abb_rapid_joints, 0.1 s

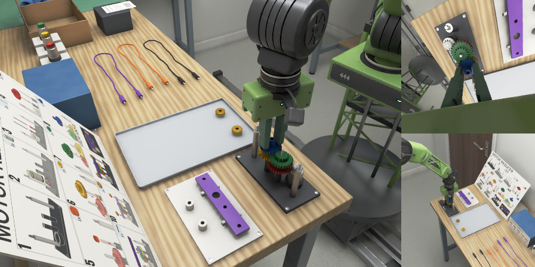R joints -9 28 116 1 36 -66, 730 106 81, 0 1 -100, 96 -26 0, 21. Torso joints 552. Camera 1102 401 514, -44 -62 -66, -80 60 -4
MoveAbsJ [-8.9,28.4,115.5,0.5,36.0,-66.3], vmax, fine, tool0;
g_MoveTo 20.8;
Set_torso [552.0];

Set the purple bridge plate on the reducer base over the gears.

MoveAbsJ [-8.9,28.1,115.4,0.5,36.4,-66.3], vmax, fine, tool0;
g_MoveTo 27.8;
